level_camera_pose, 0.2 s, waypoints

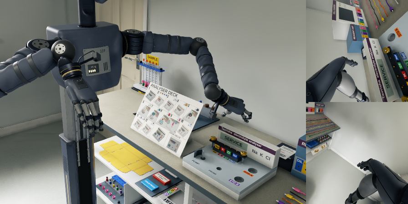R -182 435 875, 0 100 0, 65 0 -76, 96, tips 15 -12 123, 21 106 124, 4 106 125, -13 107 122, -28 104 102. L 413 643 1375, 22 74 63, -94 0 33, 96, tips 15 12 123, 23 -101 126, 6 -106 125, -10 -40 66, -21 -39 59. Base. Camera 894, 1 39 92, 100 -3 0
R454609469500600500565500424096t500500500i500500500m500500500r500500500l500500500 L603661594522574563406500533096t500500500i500500500m500500500r500500500l500500500 B500500500

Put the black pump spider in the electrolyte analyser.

R455609469 Lt500499500i500496498l500500499 B500500506
